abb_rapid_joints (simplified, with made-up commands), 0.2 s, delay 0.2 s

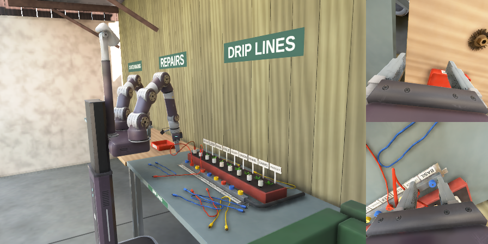R joints -23 29 14 125 3 5 43, 367 -54 136, 12 6 -99, 36 93 10, 47. L joints 43 24 23 106 0 26 -43, 323 434 155, 0 0 -100, 0 100 0, 94. Torso joints 778. Base. Camera -417 -1693 636, 45 88 -17, 89 -46 -4
T_ROB_R: MoveAbsJ [-23.5,28.7,13.8,124.6,2.5,5.1,42.6], v10, fine, tool0;
T_ROB_R: g_MoveTo 46.8;
T_ROB_L: MoveAbsJ [43.0,24.4,23.3,105.9,0.0,26.4,-43.0], v10, fine, tool0;
T_ROB_L: g_MoveTo 94.0;
Set_torso [777.9];
Set_base [0.0,0.0,0.0];

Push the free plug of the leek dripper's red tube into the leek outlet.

T_ROB_R: MoveAbsJ [-23.2,32.0,14.4,124.8,2.4,15.5,37.2], v300, fine, tool0;
Set_base [0.1,0.2,0.0];
